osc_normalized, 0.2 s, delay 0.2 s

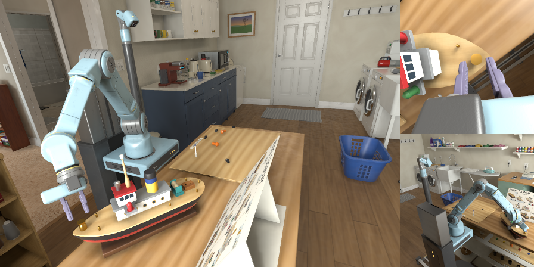R 319 -535 977, 50 -25 -83, -51 -86 -5, 29. Base. Camera 840 -836 1390, -40 83 -39, 91 41 -6

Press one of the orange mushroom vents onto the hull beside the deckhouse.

[0.044, 0.232, 0.159, 0.059, 0.112, 0.009, 0.18, 0.000, 0.000, 0.000]
